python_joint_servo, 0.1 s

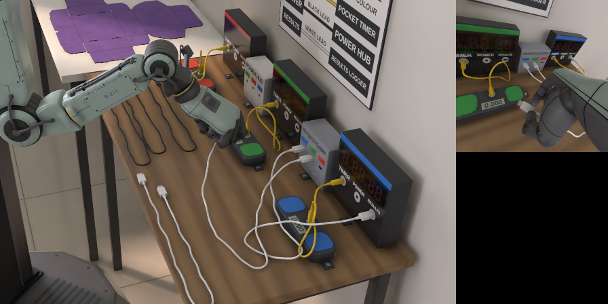R joints -26 -3 126 1 -86 29, 476 238 860, -8 30 -95, 100 7 -6, 4, tips 23 39 128, 24 70 131, 8 54 75, -13 52 67. Torso joints 620. Base. Camera 1005 -902 1702, -34 75 -57, 90 43 4
arm.servo_j([-0.452, -0.046, 2.193, 0.020, -1.501, 0.498])
arm.gripper.move(0.004)
arm.move_thumb(0.023, 0.039, 0.128)
arm.move_index(0.024, 0.070, 0.131)
arm.move_middle(0.008, 0.054, 0.075)
arm.move_ring(-0.013, 0.052, 0.067)
torso.move(0.620)
base.move(0.000, 0.000, 0.000)

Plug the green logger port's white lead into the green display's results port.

arm.servo_j([-0.596, 0.044, 2.115, -0.220, -1.540, 0.826])
arm.gripper.move(0.000)
arm.move_thumb(0.025, 0.051, 0.123)
arm.move_index(0.026, 0.058, 0.125)
